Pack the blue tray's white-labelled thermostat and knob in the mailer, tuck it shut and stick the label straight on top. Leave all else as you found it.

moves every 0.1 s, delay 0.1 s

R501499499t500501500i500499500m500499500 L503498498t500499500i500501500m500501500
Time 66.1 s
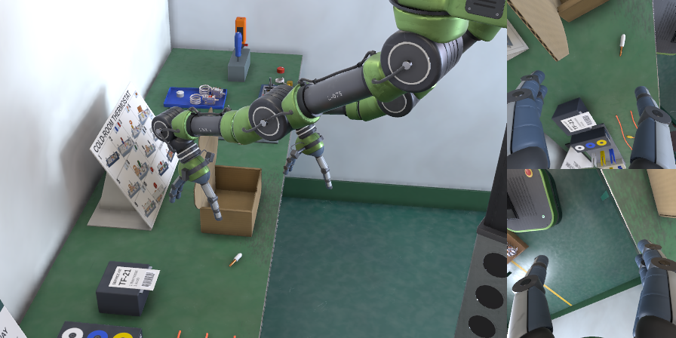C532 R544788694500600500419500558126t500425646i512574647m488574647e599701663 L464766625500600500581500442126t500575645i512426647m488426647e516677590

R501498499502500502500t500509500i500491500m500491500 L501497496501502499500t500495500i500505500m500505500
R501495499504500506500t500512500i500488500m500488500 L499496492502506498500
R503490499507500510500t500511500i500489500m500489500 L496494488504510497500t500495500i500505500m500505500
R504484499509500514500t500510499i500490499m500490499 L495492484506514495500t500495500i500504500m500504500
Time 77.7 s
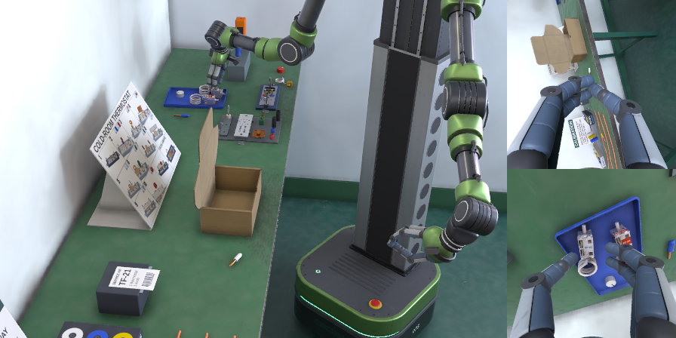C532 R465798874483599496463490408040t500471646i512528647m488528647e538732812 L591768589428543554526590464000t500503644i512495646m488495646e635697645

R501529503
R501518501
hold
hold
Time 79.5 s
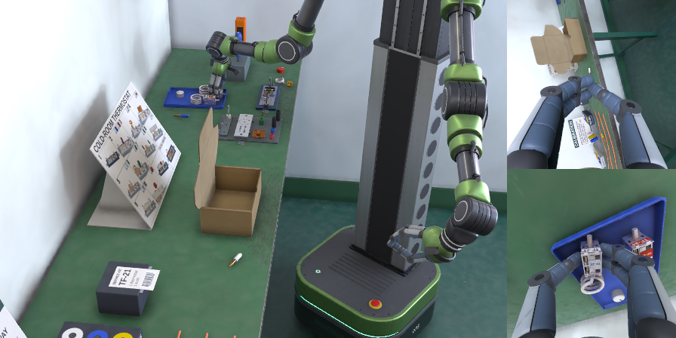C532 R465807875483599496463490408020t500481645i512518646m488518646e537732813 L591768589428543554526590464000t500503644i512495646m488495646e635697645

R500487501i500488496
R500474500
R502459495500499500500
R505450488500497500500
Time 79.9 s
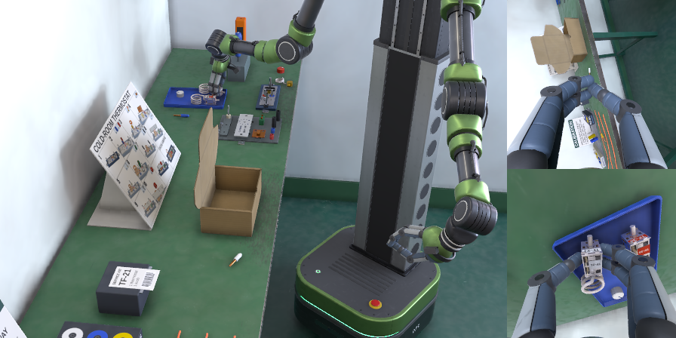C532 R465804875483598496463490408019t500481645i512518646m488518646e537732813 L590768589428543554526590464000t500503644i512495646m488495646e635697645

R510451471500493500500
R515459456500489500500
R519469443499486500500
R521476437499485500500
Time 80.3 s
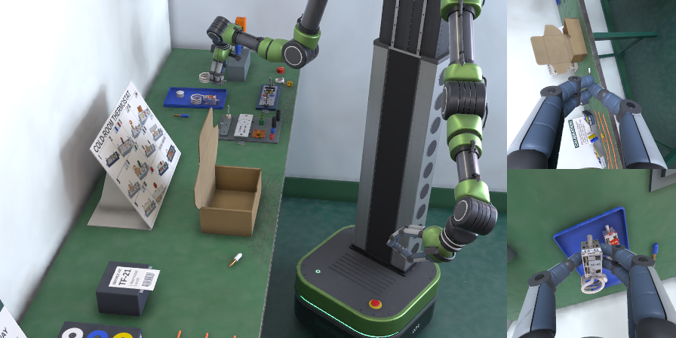C532 R467789868484599495469490406019t500481645i512518646m488518646e543734807 L591768589428543554526590464000t500503644i512495646m488495646e635697645

R521479435499485500500
R521481434499485500500
R521481435499484500500
R521482435499484500500
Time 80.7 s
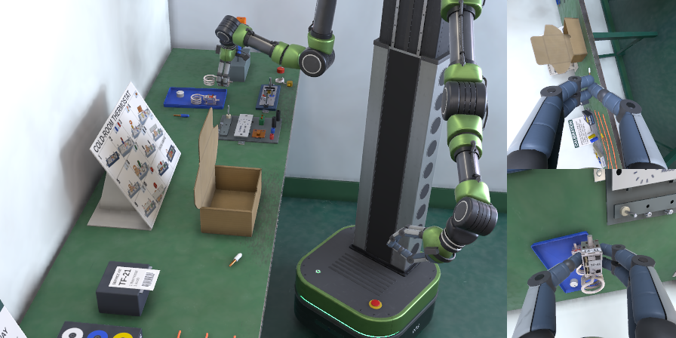C532 R474781846485599492485490402019t500481645i512518646m488518646e557737798 L591768589428543554526590464000t500503644i512495646m488495646e635697645

R521482435499484500500
R521482434499484500500
R521482434499484500500
R521482435499484500500
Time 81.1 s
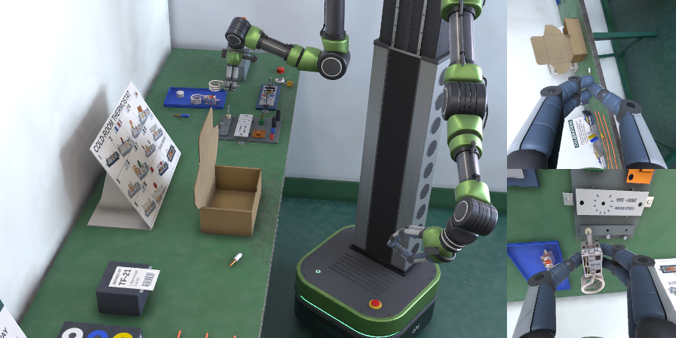C532 R481775824486599490503490401019t500481645i512518646m488518646e571736793 L591768589428543554526590464000t500503644i512495646m488495646e635697645

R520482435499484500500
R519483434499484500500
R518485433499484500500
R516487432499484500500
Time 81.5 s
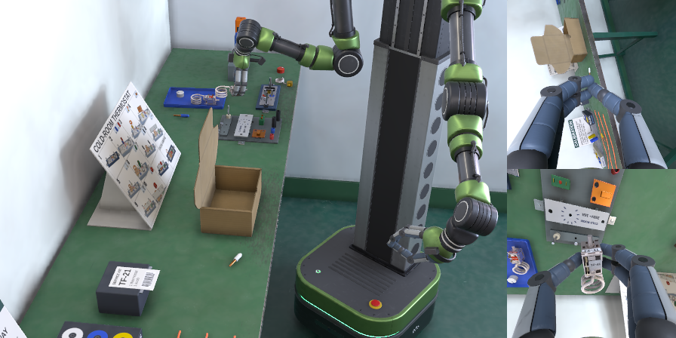C532 R488769802488599488521490403019t500481645i512518646m488518646e581735797 L591768589428543554526590464000t500503644i512495646m488495646e635697645

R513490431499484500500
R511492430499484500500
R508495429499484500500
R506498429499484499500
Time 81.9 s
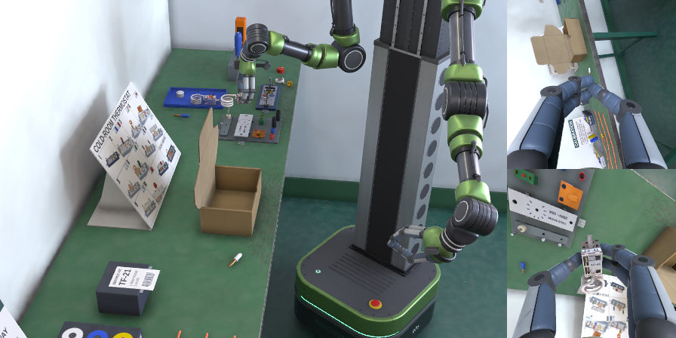C532 R493765779491599486538491408019t500481645i512518646m488518646e581734804 L591768589428543554526590464000t500503644i512495646m488495646e635697645

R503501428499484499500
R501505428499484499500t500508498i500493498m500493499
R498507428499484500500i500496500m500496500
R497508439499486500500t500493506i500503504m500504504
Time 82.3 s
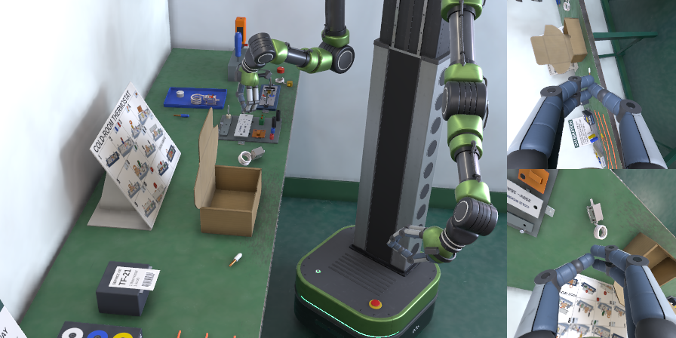C532 R495765756494599485554491417000t500496639i512507643m488507642e570736803 L591768589428543554526590464000t500503644i512495646m488495646e635697645

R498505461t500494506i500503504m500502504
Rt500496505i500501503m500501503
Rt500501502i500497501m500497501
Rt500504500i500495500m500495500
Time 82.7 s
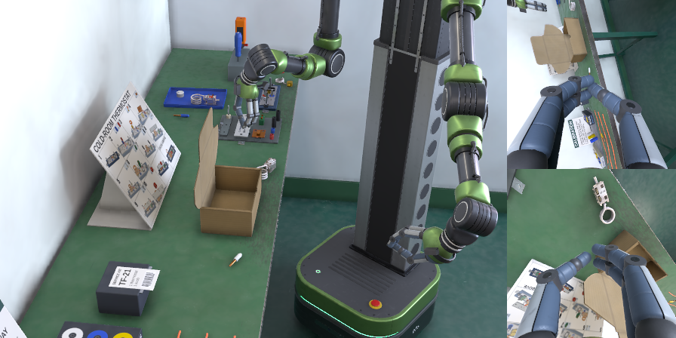C532 R495767740496599484564491424001t500491645i512509647m488509647e563737797 L591768589428543554526590464000t500503644i512495646m488495646e635698646

R500500502500500500500t500504498i500496499m500496499
R505505502500498500500t500500499i500501499m500501499
R511512502501495501500t500488500i500512500m500512500
R517519502501492502500t500479501i500521501m500521501
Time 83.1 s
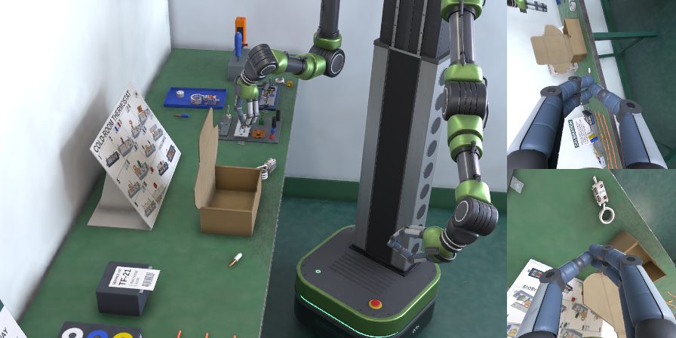C532 R495767740496599484565490424000t500494645i512505646m488505646e563737797 L591768589428543554526590464000t500503644i512495646m488495646e635697645

R521524503502490502500t500479501i500521501m500521501
R523526503502489502500i500514500m500514500
R524526503501488502500
R524526503501488503500
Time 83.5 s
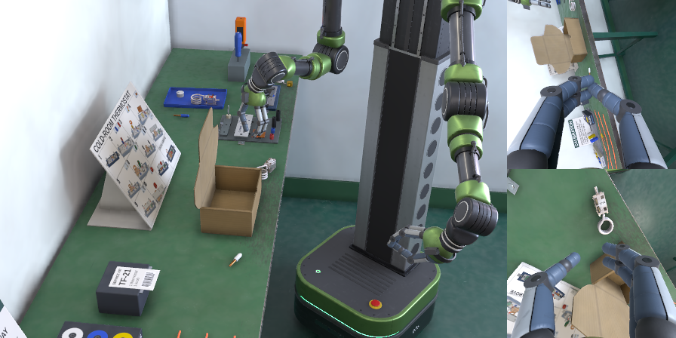C532 R501774740495599486572493431035t500473646i512526647m488525647e568736803 L591768589428543554526590464000t500503644i512495646m488495646e635697645

R524527503501489503500
R524527503502489502500
R524527502502489502500
R522524502501489502500
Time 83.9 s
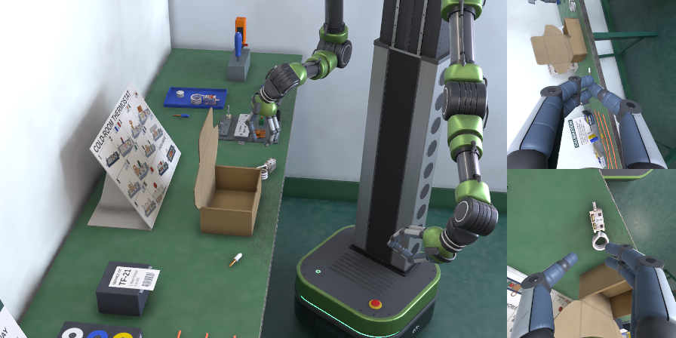C532 R509783741494599487581497441040t500471646i512528647m488528646e571735812 L591768589428543554526590464000t500503644i512495646m488495646e635697645

R519521502501491502500
R513514502500493501500
R507508502
hold
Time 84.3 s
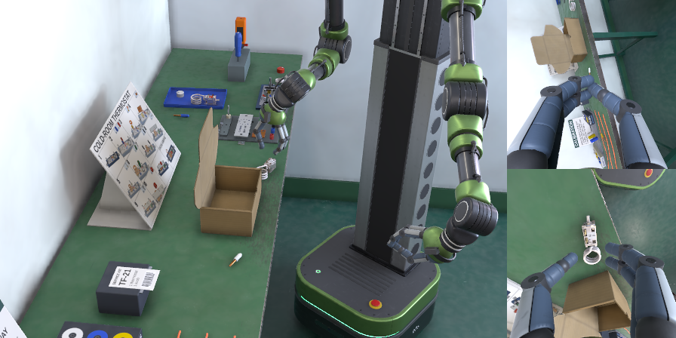C532 R516790741493599488587500450040t500471646i512528647m488528646e572734817 L591768589428543554526590464000t500503644i512495646m488495646e635697645

hold
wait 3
R500499502
R500499503
hold
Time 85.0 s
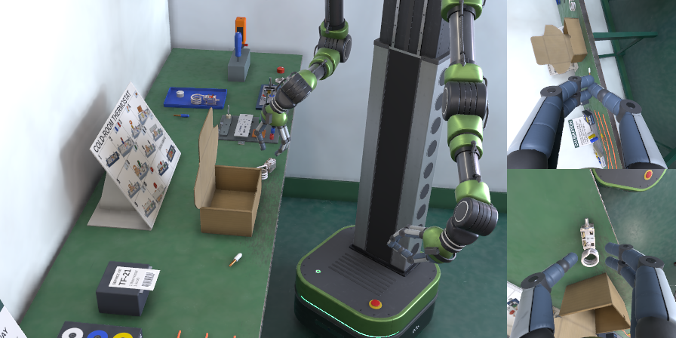C532 R516791741494599488587500452040t500471646i512528647m488528646e572733818 L591768589428543554526590464000t500503644i512495646m488495646e635697645

R500500502
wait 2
R499510502502501503500
R499520503503501506500
R498531503504501508500
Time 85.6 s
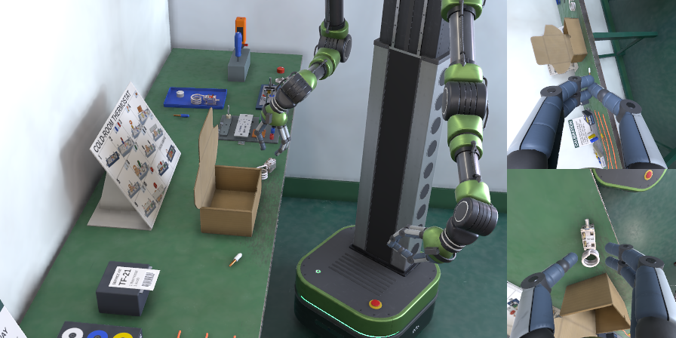C532 R516792741493599488587500451040t500471646i512528647m488528646e572733818 L591768589428543554526590464000t500503644i512495646m488495646e635697645

R498535502504501507500
R498533502
R499527501
R499516502500500501500
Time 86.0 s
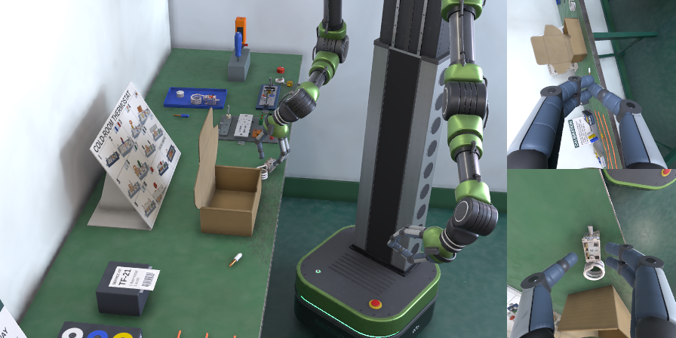C532 R515802742485599493586509450040t500471646i512528647m488528646e570734817 L591768589428543554526590464000t500503644i512495646m488495646e635697645

R500508501
hold
hold
hold
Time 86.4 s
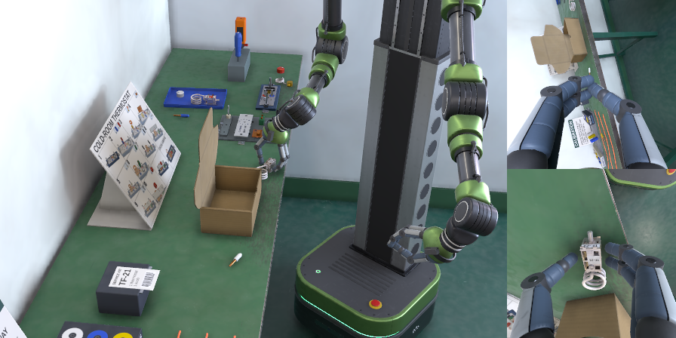C532 R515807742484598493586510450040t500471646i512528647m488528646e569734816 L591768589428543554526590464000t500503644i512495646m488495646e635697645

Rt500505500i500496500m500496500
Rt500506500i500495500m500495500
Ri500495500
Rt500506500i500495500m500495500
Rt500506500i500495500m500495500
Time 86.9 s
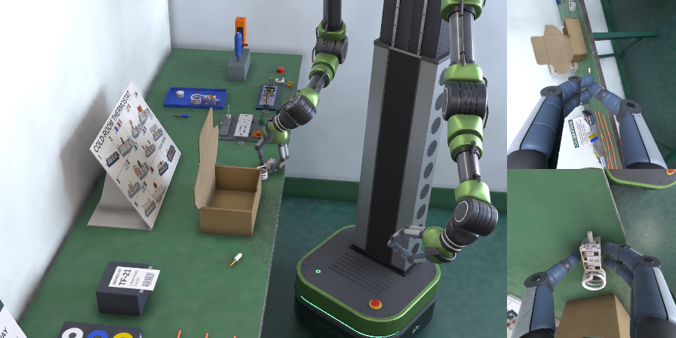C532 R515807742484598493586510450031t500476646i512524647m488524646e569734816 L591768589428543554526590464000t500503644i512495646m488495646e635697645

Rt500506500i500495500m500495500
Rt500506500i500495500m500495500
Rt500502500i500499500m500499500
Rt500509496i500494498m500494498
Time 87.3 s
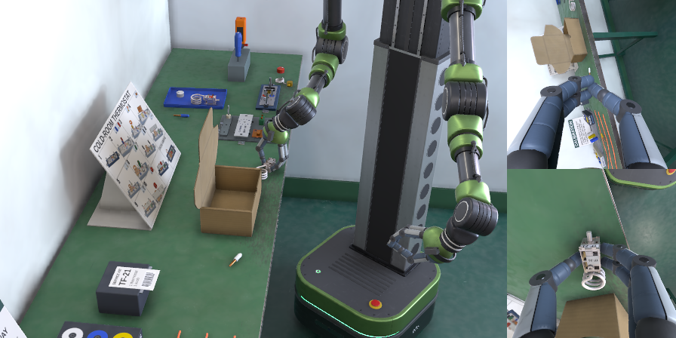C532 R515807742484598493586510450022t500481646i512520647m488520647e569734816 L591768589428543554526590464000t500503644i512495646m488495646e635697645

Rt500516493i500488496m500489496
R500498501t500521490i500484494m500484494
R500488501t500519491
R500476501i500483494m500483494
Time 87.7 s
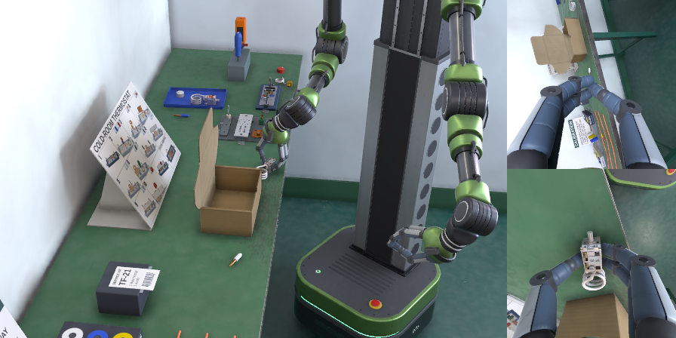C532 R515806742484599493586510450019t500484645i512520647m488520647e569734816 L591768589428543554526590464000t500503644i512495646m488495646e635697645

R499461500500499500500t500518492
R498449497500497500500
R496441491500493500500
R493438484500488500500
